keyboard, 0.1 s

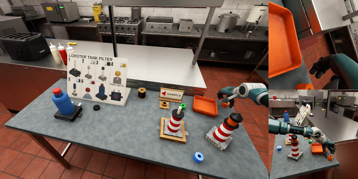R 569 532 519, 39 92 7, -19 1 98, 61, tips 15 9 125, 24 84 125, 6 85 125, -10 41 66, -22 39 59. Base. Camera 1397, 0 64 77, 100 0 0

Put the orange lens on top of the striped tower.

> d3 f7 x8 thumb 0 -1 0 index 0 -1 0 middle 0 -1 0 ring 0 -1 1
